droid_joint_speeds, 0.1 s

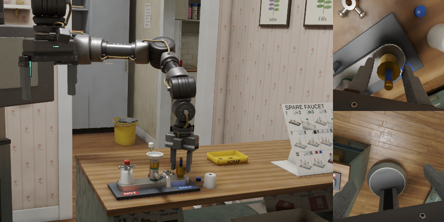R joints 129 7 -127 71 -75 46 148, 599 -157 397, 0 0 -100, 0 -100 0, 110. L joints 94 45 -121 84 -62 6 -124, 547 414 72, 0 0 -100, 96 27 0, 46. Torso joints 773. Base. Camera 1434 -717 550, -64 75 -19, 76 65 4

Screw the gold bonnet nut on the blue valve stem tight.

[0.00, 0.00, 0.00, 0.00, 0.00, 0.00, 0.00, 0.00, -0.18, 0.05, 0.38, -0.05, -0.24, -0.15, 1.93, 0.58, 0.000, 0.000, 0.000, 0.00]
